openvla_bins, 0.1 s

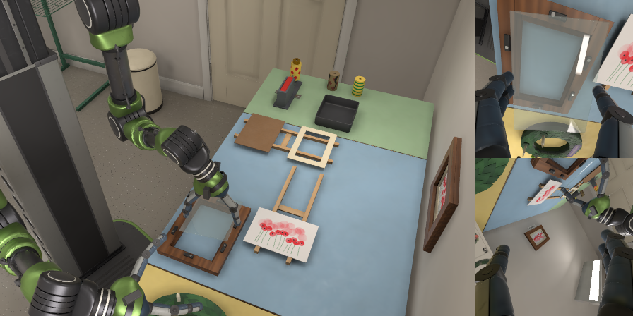R -123 239 859, 73 -30 61, -52 -82 23, 126, tips 0 -79 143, 12 78 144, -12 78 144. L -69 154 1114, -2 77 64, 97 17 -18, 122, tips 0 71 146, 12 -68 147, -12 -68 147. Base. Camera 1722, 0 -72 -69

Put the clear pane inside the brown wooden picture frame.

128 129 128 138 121 127 255 128 128 128 128 128 128 128 128 128 126 131 131 129 132 130 217 128 128 128 128 128 128 128 128 128 128 128 128
